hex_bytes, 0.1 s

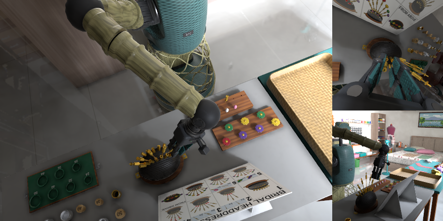R -66 783 216, -43 88 -17, -83 -47 -31, 20. Base. Camera 1001, -12 90 43, 99 13 0

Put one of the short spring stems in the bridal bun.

7DB7D977080F804802D28800800800
